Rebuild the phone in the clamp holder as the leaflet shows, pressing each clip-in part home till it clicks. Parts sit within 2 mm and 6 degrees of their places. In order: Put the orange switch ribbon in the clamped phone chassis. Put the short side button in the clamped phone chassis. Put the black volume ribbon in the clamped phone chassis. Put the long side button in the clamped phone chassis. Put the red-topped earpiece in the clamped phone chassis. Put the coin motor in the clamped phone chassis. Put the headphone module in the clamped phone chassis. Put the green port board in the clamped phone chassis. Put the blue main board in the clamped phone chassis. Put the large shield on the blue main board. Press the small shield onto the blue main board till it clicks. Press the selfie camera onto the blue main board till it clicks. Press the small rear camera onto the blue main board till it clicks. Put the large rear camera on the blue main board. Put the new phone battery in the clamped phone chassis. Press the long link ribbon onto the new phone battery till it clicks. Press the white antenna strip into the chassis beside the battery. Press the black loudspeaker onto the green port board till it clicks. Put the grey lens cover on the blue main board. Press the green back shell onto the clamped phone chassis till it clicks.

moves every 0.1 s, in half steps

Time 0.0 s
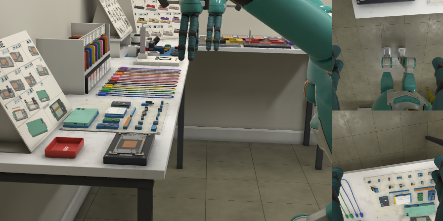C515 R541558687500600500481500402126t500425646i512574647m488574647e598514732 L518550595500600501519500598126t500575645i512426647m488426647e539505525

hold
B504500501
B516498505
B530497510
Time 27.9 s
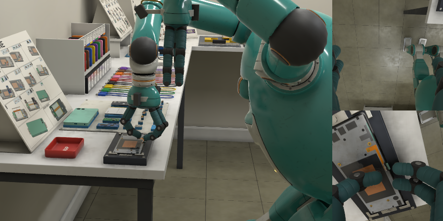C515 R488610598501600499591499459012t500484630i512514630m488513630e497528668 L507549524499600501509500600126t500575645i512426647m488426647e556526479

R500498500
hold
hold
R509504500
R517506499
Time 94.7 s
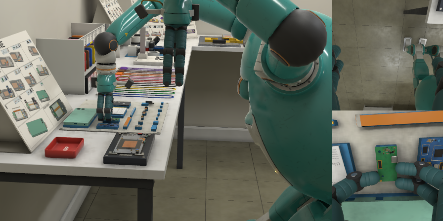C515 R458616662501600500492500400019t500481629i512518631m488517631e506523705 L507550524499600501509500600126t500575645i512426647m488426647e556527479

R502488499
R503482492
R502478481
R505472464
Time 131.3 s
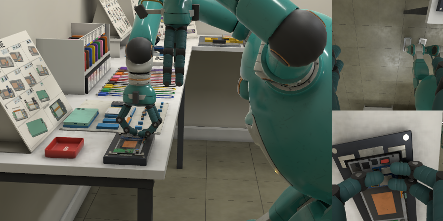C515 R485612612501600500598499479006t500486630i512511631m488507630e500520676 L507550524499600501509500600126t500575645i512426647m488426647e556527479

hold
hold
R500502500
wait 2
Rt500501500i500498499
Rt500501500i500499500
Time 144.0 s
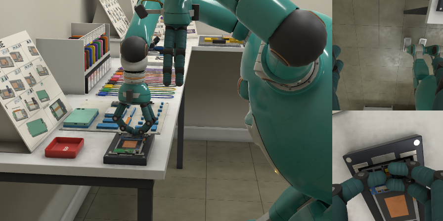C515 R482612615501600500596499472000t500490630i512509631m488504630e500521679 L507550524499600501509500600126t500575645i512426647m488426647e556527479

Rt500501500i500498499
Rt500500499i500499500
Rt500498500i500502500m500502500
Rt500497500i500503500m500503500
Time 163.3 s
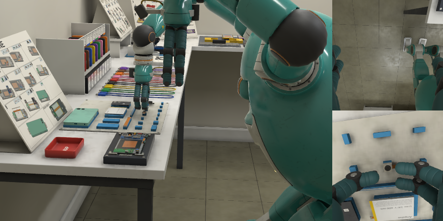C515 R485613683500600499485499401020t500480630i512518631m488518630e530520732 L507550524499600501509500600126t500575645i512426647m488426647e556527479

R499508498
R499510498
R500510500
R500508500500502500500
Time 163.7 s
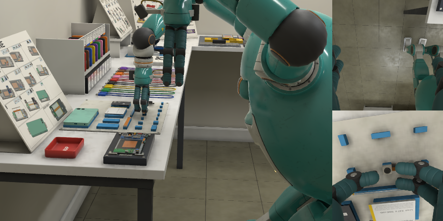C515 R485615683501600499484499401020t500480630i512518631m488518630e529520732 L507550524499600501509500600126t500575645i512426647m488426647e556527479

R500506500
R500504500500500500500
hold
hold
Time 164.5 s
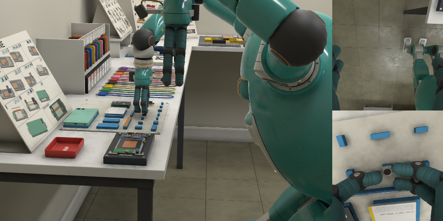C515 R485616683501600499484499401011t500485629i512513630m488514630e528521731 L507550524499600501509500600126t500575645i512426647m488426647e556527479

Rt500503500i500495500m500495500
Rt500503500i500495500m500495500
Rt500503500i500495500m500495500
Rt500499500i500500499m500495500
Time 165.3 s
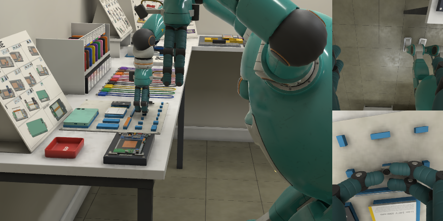C515 R485615683501600499484499401005t500487630i512511631m488507630e528521731 L507550524499600501509500600126t500575645i512426647m488426647e556527479

hold
hold
R500496500
R501490497
R500482491
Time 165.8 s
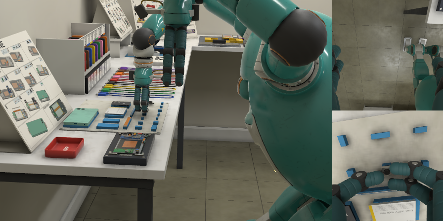C515 R485615683501600499484499401005t500487630i512511631m488507630e529520732 L507550524499600501509500600126t500575645i512426647m488426647e556527479

R496476482
R493472466
R491470449
R488474428500498500500
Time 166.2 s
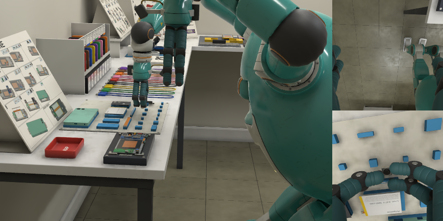C515 R484609676500600499484499401005t500487630i512511631m488507630e526518728 L507549524499600500509500600126t500575645i512426647m488426647e556527479

R488484413e451482437
R487492407e448482427
R485498407
R485500407499498498500
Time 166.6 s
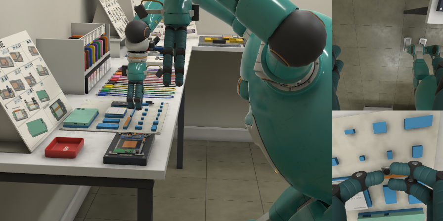C515 R481606659501600499485499401005t500487630i512511631m488507630e515514713 L507550524499600500509500600126t500575645i512426647m488426647e556527479

R487502407
R487500407
R487500407498498501500
R485500407
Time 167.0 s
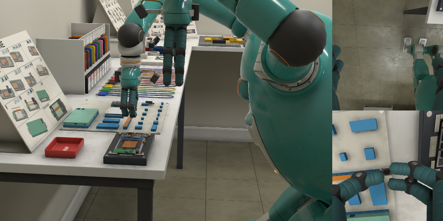C515 R478606639502600499486500401005t500487630i512511631m488507630e506516696 L507549524499600500509500600126t500575645i512426647m488426647e556527479

R486502409e477502418
R489504424e482506429
R490508441499498503500
R495514460
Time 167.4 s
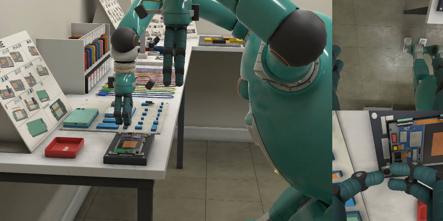C515 R475607619502600499487499401005t500487630i512511631m488507630e501518681 L507550524499600500509500600126t500575645i512426647m488426647e556527479

R496516478
R498512490
R498508496
R500506500
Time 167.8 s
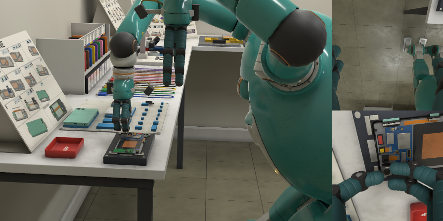C515 R474610616501600499487499401005t500487630i512511631m488507630e500520678 L507550524499600500509500600126t500575645i512426647m488426647e556527479

hold
hold
hold
R498502501
R498504501
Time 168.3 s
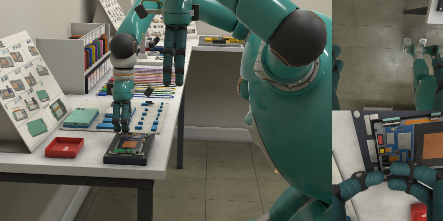C515 R474611616501600498487499401005t500487630i512511631m488507630e500520678 L507550524499600501509500600126t500575645i512426647m488426647e556527479

R498506501
R500506500
R500506500
R501506502
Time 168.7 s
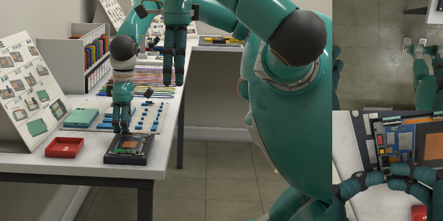C515 R474612616501600498487499401005t500487630i512511631m488507630e500521678 L507550524499600501509500600126t500575645i512426647m488426647e556527479

R500508500
R500508500
R500510500
R501512502
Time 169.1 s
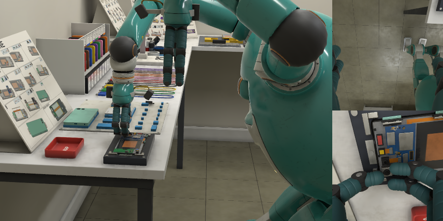C515 R474613616501600498487498401005t500487629i512511630m488507630e500521678 L507549524499600501509500600126t500575645i512426647m488426647e556527479

R501514502
R500516500
hold
hold
R501510502
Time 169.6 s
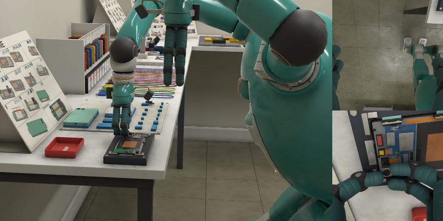C515 R474613616501600498487498401005t500486629i512511630m488507630e500522678 L507550524499600500509500600126t500575645i512426647m488426647e556527479

R501506502
R501502502
R500500500
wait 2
Rt500501499i500498499
R500500500t500500499i500500499
Rt500498500i500502500m500502500
Rt500497500i500503500m500503500
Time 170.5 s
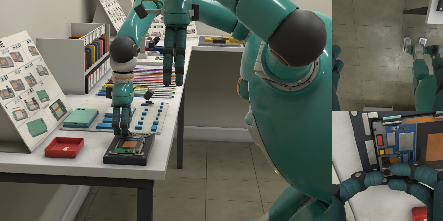C515 R474613616501600498487499401007t500486629i512512630m488508630e500521678 L507549524499600501509500600126t500575645i512426647m488426647e556527479

Rt500494500i500506500m500508500
Ri500506500m500509501
Rt500497500
hold
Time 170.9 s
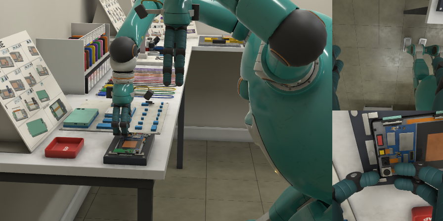C515 R474613616501600498487499401019t500481629i512517630m488517630e500521678 L507549524499600501509500600126t500575645i512426647m488426647e556527479

Ri500502501
Ri500502501
Ri500502501m500501500
R500500500
R500498500i500502501
R500496500
R500494500
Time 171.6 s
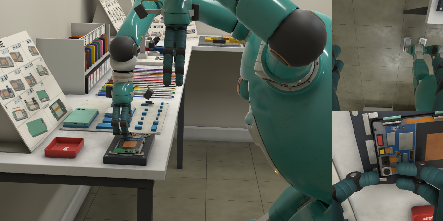C515 R474612616501600498487499401021t500480630i512519631m488518630e500521678 L507550524499600501509500600126t500575645i512426647m488426647e556527479

R500492500i500499500
R500492500i500499500
hold
R500498500
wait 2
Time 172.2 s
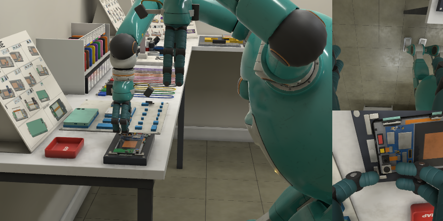C515 R474611616501600498487499401021t500480630i512518631m488518630e500520678 L507550524499600501509500600126t500575645i512426647m488426647e556527479

hold
R500494500t500492500i500509500m500509500
R499488503t500485503i500517504m500517504
R499482507500494500500t500485504i500516505m500516505
R498478514500488500500
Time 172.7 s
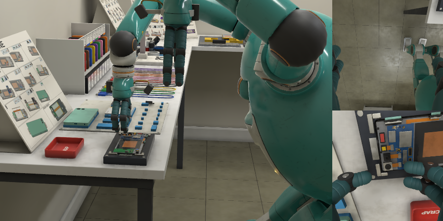C515 R474609617501600498488499401041t500470631i512529633m488529633e501519679 L507550524499600501509500600126t500575645i512426647m488426647e556527479

R494472529500480500500
R491470546500470500500m500502501
R489478562500458500500i500501500
R486492575502448499500
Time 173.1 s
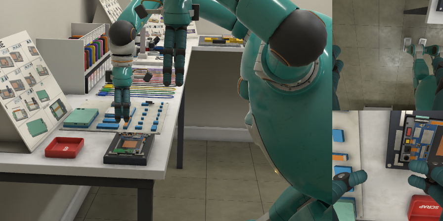C515 R472603626501600498511498401055t500464634i512535636m488536636e503517689 L507550524499600501509499600126t500575645i512426647m488426647e556527479

R485498580500444500500t500499501
R486500579500444500500
R486500579500444500500
R486500579502444499500
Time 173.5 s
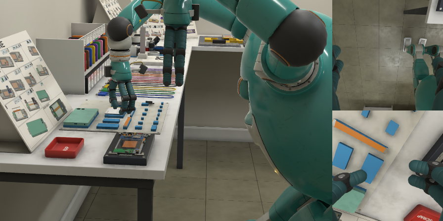C515 R469602644501600498551498414056t500463635i512536636m488536636e507520704 L507550524499600501509499600126t500575645i512426647m488426647e556527479

R485502580500444500500
R484502578499444498500e526506550
R486504579499444498500e525506544
R486506577500444500500e525512544
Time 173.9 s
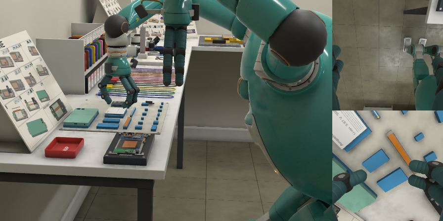C515 R466603661502600498582497443056t500463635i512536636m488536636e512522715 L507550524499600501509499600126t500575645i512426647m488426647e556527479

R486518579500444500500
R486528577500446500500
R489532567502454499500
R492528553502462499500
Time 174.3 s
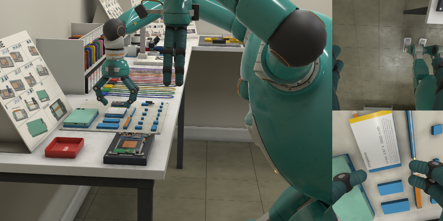C515 R464608678503600499598497479056t500463635i512536636m488536636e517528723 L507549524499600501509499600126t500575645i512426647m488426647e556527479

R494522534501474502500
R496518520501486502500
R499512507500494500500
R499508503
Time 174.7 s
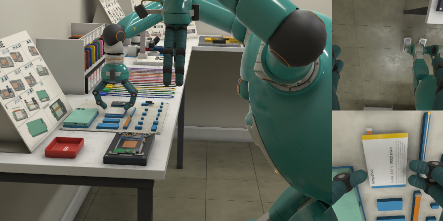C515 R463612683502600500600498492056t500463635i512536636m488536636e517530725 L507549524499600501509500600126t500575645i512426647m488426647e556527479

R500506500
hold
hold
hold
R500502500
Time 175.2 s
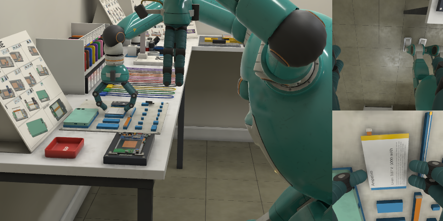C515 R463613683502600499600498492056t500463635i512536636m488536636e517530725 L507550524499600501509500600126t500575645i512426647m488426647e556527479

R500506500
R499508503
R499508503
R500506500
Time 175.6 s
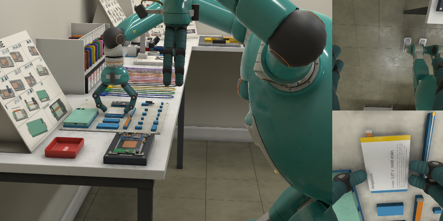C515 R462615684502600499600498492056t500463635i512536636m488536636e517531725 L507550524499600501509500600126t500575645i512426647m488426647e556527479

R500506500
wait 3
Rm500495495
hold
Rt500502499i500499500m500500501
Rt500505499i500496500m500500503
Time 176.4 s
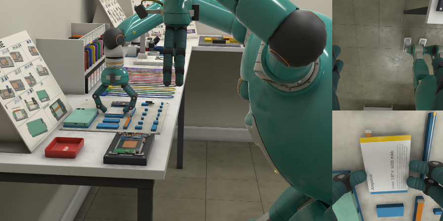C515 R462615684502600500600498492054t500463635i512536636m488533633e517531725 L507550524499600501509500600126t500575645i512426647m488426647e556527479

Rt500505499
Rt500504499i500497499m500499501
hold
hold
Rt500503499i500498499m500498500
hold
R500502500t500503499
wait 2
R500500500
R500496500
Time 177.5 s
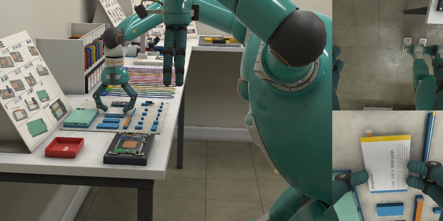C515 R462615683502600499600498492049t500466633i512533635m488533634e517531725 L507550524499600501509500600126t500575645i512426647m488426647e556527479

R501490497t500503499i500498499
R502482490i500498499m500498499
R502476481t500504498i500497499m500497499
R505470464t500505498
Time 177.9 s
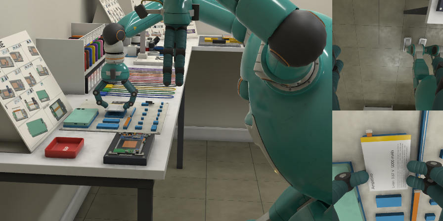C515 R463610681502600499600498492050t500466633i512533634m488533634e517530725 L507549524499600501509500600126t500575645i512426647m488426647e556527479

R510468447i500496498m500496498
R514472427t500506498i500495498m500495498e479478465
R518482412t500507498e472480455
R518492406
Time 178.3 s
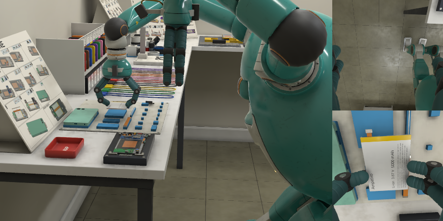C515 R466605664502600500600498492050t500466633i512533634m488533634e513526718 L507549524499600500509500600126t500575645i512426647m488426647e556527479

R518498406
R518500406
R519500405
R519500405e470496432
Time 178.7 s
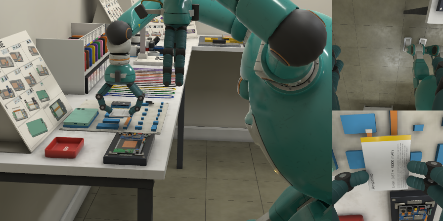C515 R470605643502600500600498492050t500466633i512533634m488533634e506525705 L507550524499600500509500600126t500575645i512426647m488426647e556527479

R518498407e475494432
R518498407e478494431
R518500406
R518500406
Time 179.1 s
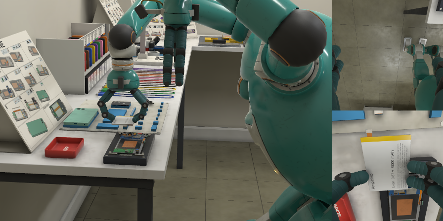C515 R474605622503600500600497492050t500466633i512533634m488533634e500524689 L507550524499600500509500600126t500575645i512426647m488426647e556527479

R518498406
R519500405
R519502409
R516504422
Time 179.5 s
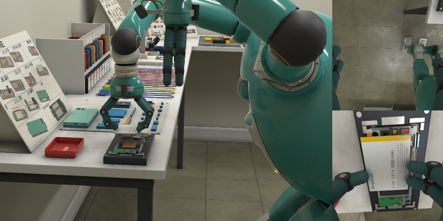C515 R478605602503600500600497492050t500466633i512533634m488533634e498526672 L507550524499600500509500600126t500575645i512426647m488426647e556527479

R511510439
R507514459
R504516476
R502514490
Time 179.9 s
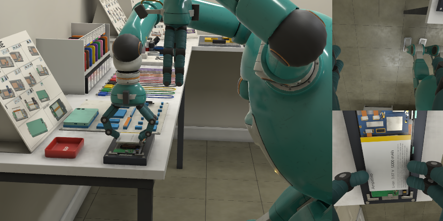C515 R479608594503600500600497492050t500466633i512533634m488533634e498529662 L507550524499600500509500600126t500575645i512426647m488426647e556527479

R501510497
hold
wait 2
R500502500
R500506500
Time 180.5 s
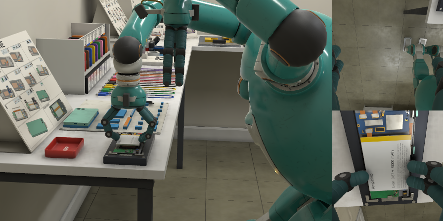C515 R479609594503600499600497492050t500466633i512533634m488533634e498530662 L507550524499600501509500600126t500575645i512426647m488426647e556527479

R500508500
R500506500
R500506500500498500500
R500506500
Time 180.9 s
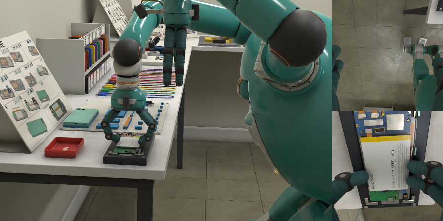C515 R479611594503600499600497492050t500466633i512533634m488533634e497531662 L507550524499600501509500600126t500575645i512426647m488426647e556527479

R500508500
R500510500
R500514500
R500520500
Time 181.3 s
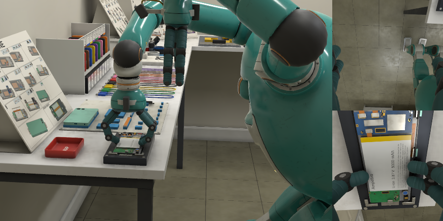C515 R479612594502600499600497493050t500466632i512534633m488533633e497531662 L507549524499600500509500600126t500575645i512426647m488426647e556527479

R502524499
R502526499
hold
hold
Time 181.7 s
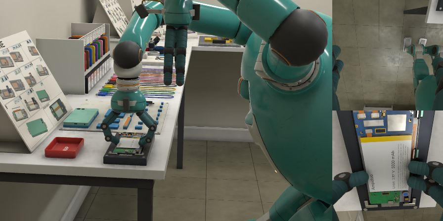C515 R479612594502600499600497493050t500466631i512534632m488534632e497531662 L508549524499600500509500600126t500575645i512426647m488426647e556527479

R502518499e500502491
R502510499
R502504499
R502500499
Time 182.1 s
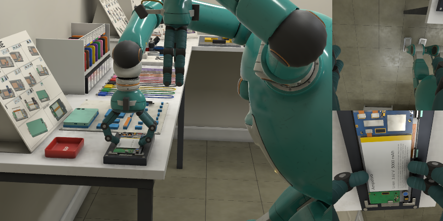C515 R479612594503600499600497493050t500466632i512533633m488533633e497530662 L507550524499600501509500600126t500575645i512426647m488426647e556527479

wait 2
Rt500505498i500496499m500496499
R500500500t500502500i500499500m500499500
R500498500t500499501i500501501m500501501
R500496500t500499502i500502503m500502503
R500494500i500502502
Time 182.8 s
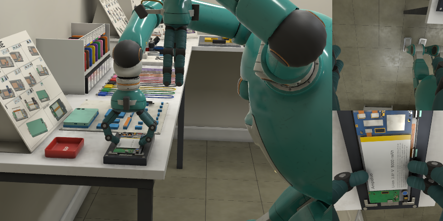C515 R479612594503600499600497493052t500465633i512534635m488534635e498530662 L507549524499600501509500600126t500575645i512426647m488426647e556527479

R500492500t500498502
R500490500
R500488500m500501500
R500490500
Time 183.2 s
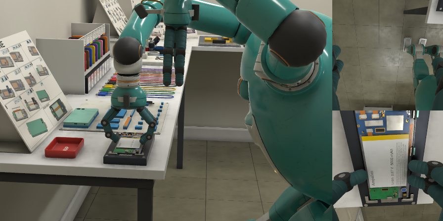C515 R479609594503600500600497493055t500464635i512535636m488535636e498529662 L507549524499600501509500600126t500575645i512426647m488426647e556527479

R500492500i500501500
hold
hold
hold
R499496498t500508494i500492495m500492494
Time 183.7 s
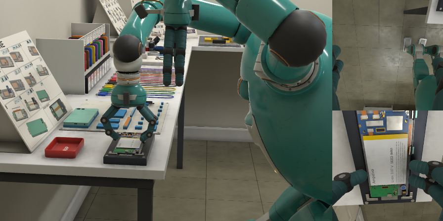C515 R479608594503600499600497493055t500463635i512536636m488536636e498528662 L507549524499600501509500600126t500575645i512426647m488426647e556527479

R498490501t500512494i500488495m500488494
R499484512i500489496m500489496
R498484525i500491499m500491499
R497490546500498500500
